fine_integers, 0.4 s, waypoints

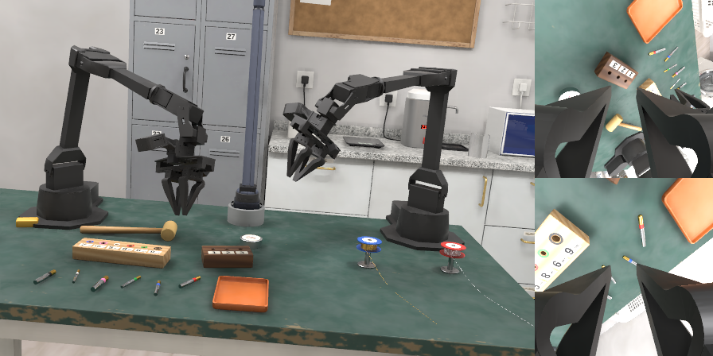R 385 -138 133, 36 -3 -93, 67 70 24, 22. L 324 91 209, 18 -49 -85, 64 -61 48, 22. Camera 1517 -17 454, -98 4 -21, 3 100 7
38481,-13818,13285,10871,25650,1676,2183,32397,9068,20945,24128,9485,-219,2174

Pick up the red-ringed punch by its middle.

42528,-9479,8174,7811,25308,-1131,2183,32211,9408,21649,21696,14163,-2274,2174
